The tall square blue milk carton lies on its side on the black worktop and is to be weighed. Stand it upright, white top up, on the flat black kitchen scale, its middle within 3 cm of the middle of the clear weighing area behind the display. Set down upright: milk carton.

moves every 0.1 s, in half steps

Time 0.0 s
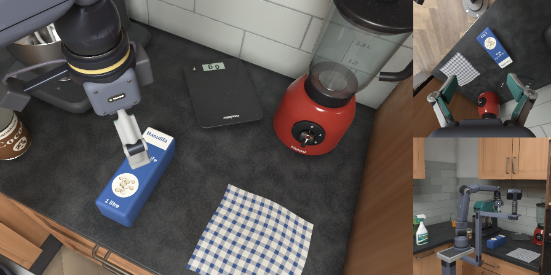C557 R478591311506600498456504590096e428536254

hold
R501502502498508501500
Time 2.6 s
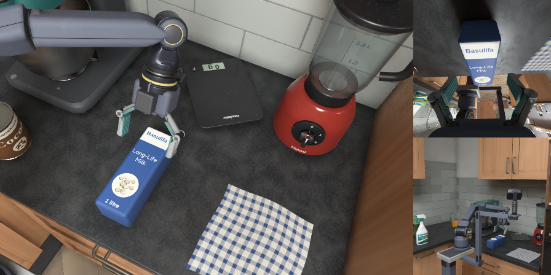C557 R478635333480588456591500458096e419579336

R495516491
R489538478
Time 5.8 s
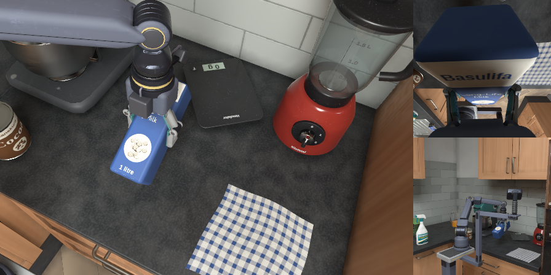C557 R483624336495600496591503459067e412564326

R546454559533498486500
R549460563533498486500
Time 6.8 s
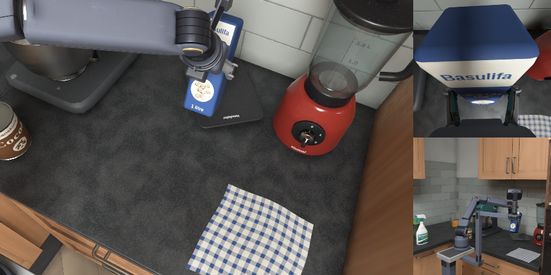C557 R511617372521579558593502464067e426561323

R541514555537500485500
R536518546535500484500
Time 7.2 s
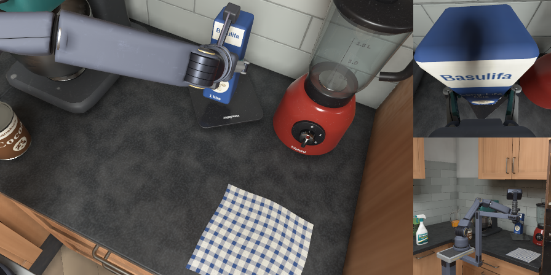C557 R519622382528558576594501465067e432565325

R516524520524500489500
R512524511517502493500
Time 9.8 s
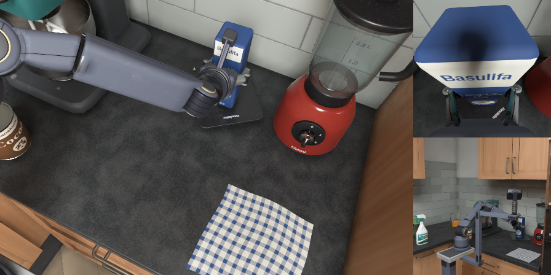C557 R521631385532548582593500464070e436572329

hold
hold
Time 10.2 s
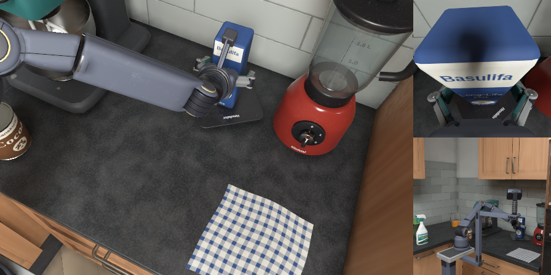C557 R521631385532548582593500464096e436572329

R499500498
R494492485
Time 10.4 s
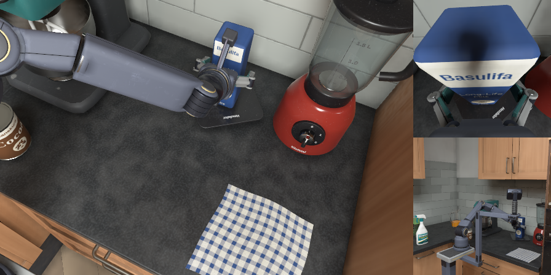C557 R521631384532548582593500464096e436572328

R487480468
R482464451
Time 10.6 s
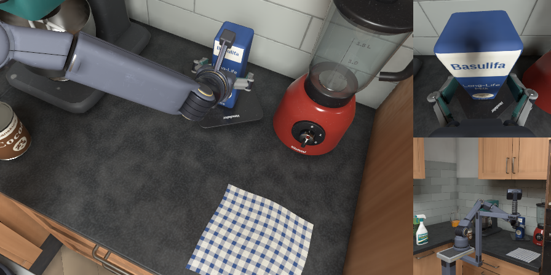C557 R519628380532548582593500464096e435569327

R476452438
R474442431
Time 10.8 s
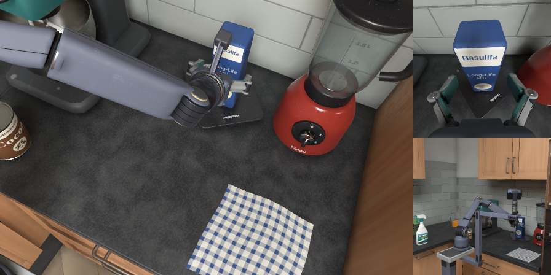C557 R516623373532548582593500464096e432563323

R473436429e469442451
R476442438
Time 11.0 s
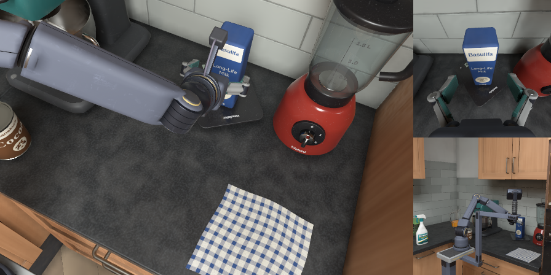C557 R513615365532548582593500464096e429557318

R480454452
R490472472
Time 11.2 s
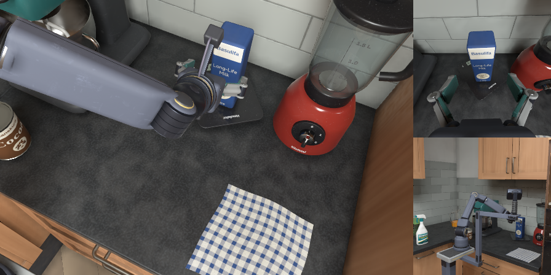C557 R511611360532548582593500464096e426552313

hold
hold
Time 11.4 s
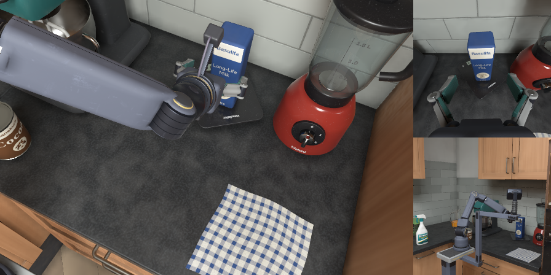C557 R511611360532548582593500464096e426551311

hold
hold
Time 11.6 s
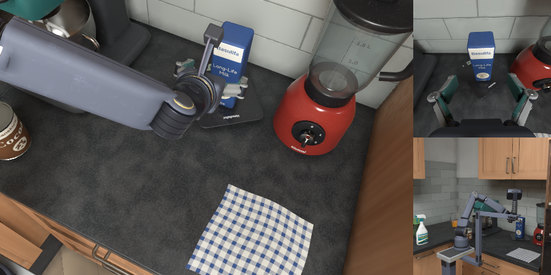C557 R511611360532548582593500464096e426551311

hold
hold
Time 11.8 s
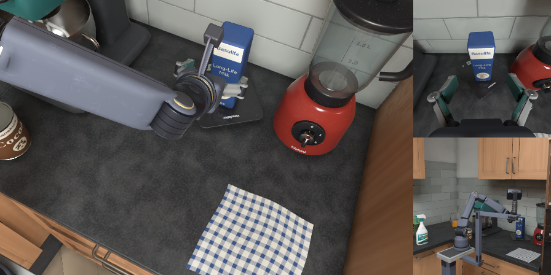C557 R512611360532548582593500464096e426551311

hold
hold
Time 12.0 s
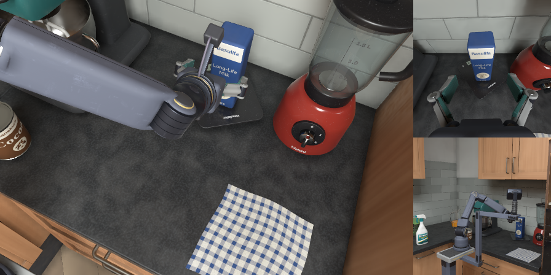C557 R512611360531548582593500464096e426551311

hold
hold
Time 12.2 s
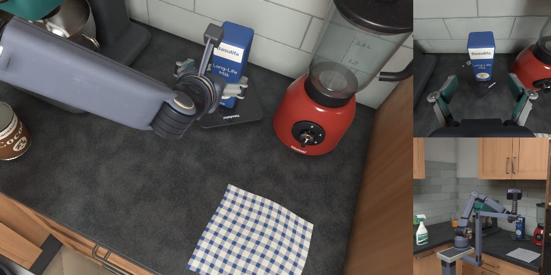C557 R511611360531548582593500464096e426551311

hold
hold
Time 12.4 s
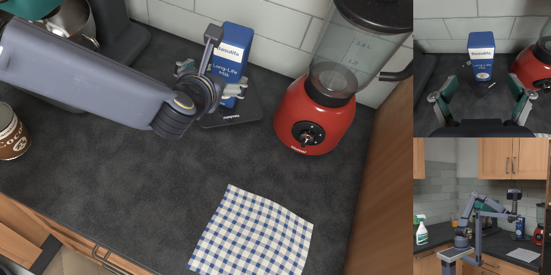C557 R512611360532548582593500464096e426551311

hold
hold
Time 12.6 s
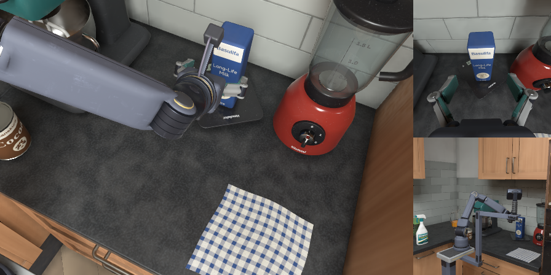C557 R511611360532548582593500464096e426551311

done
